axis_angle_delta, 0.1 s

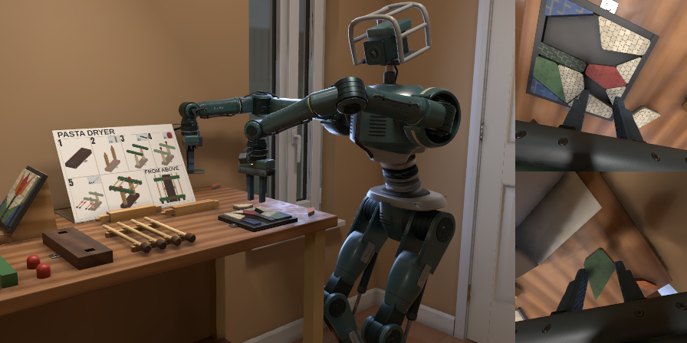R 569 -451 104, -1 -1 -100, -26 -96 1, 42. L 514 -42 63, 1 0 -100, 35 -94 1, 36. Base. Camera 1240 1273 405, -48 -86 -17, -87 48 0

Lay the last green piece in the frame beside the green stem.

right position: 0.0 0.0 5.8; rotation: -0.47 0.88 0.09 0.1; gripper: 3.2
left position: -4.9 1.4 0.0; rotation: -0.02 0.08 1.00 8.5
base: 0.0 0.0 0.0
